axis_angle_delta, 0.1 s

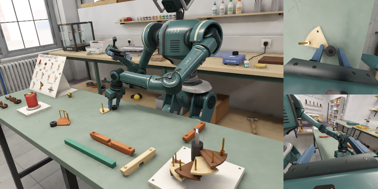R 324 -194 275, 17 98 -7, 92 -13 36, 110. L 460 -109 21, 6 -34 -94, -98 -20 0, 45. Base. Camera 943 924 498, -52 -78 -35, -81 58 -8

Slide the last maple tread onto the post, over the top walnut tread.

left position: 0.0 0.0 0.0; rotation: -0.62 -0.76 -0.21 0.1; gripper: 2.1
base: 0.0 0.0 0.0
